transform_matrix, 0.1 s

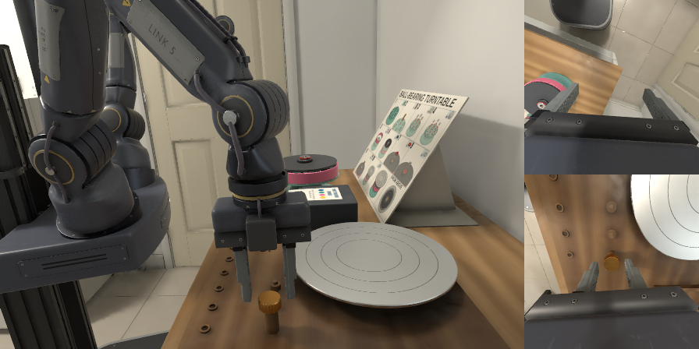R 342 -483 73, 0 -1 -100, 98 -21 0, 44. L 402 262 267, 0 0 -100, 0 100 0, 110. Base. Camera 282 -843 329, 17 95 -28, 98 -20 -8
right matrix: 0.211 0.977 -0.001 0.342 0.977 -0.211 -0.005 -0.483 -0.006 0.000 -1.000 0.073; gripper: 0.044
left matrix: -1.000 0.000 -0.002 0.402 0.000 1.000 0.000 0.262 0.002 0.000 -1.000 0.267; gripper: 0.110
base: 0.000 0.000 0.000

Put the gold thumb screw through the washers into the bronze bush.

right matrix: -0.282 0.960 0.000 0.343 0.960 0.282 -0.001 -0.482 0.000 0.000 -1.000 0.073
left matrix: -1.000 0.000 -0.002 0.402 0.000 1.000 -0.001 0.262 0.002 -0.001 -1.000 0.267
